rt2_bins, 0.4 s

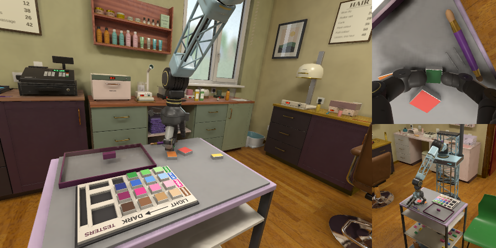R 858 92 22, -1 0 -100, 68 -73 -1, 21, tips 0 -23 158, 30 124 157, 0 21 160, -30 125 157. Base. Camera 301 490 329, 73 -62 -28, -62 -78 8

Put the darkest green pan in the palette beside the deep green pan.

0 126 131 140 128 128 128 246 128 131 126 128 119 135 128 126 127 128 118 135 128 128 128
